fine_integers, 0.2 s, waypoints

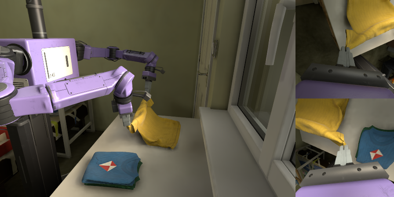R 507 -139 916, -5 34 -94, 40 -85 -33, 2. L 507 302 917, -5 -33 -94, -40 -86 32, 2. Base. Camera 723 -786 1258, -18 93 -33, 98 20 1
50713,-13926,91611,-27328,-5901,-363,178,50692,30249,91735,27369,-5841,341,241,0,0,0

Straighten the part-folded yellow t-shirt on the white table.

49556,-13915,91222,-27329,-6021,96,0,49507,30291,91325,27358,-5904,-30,544,-4,0,0
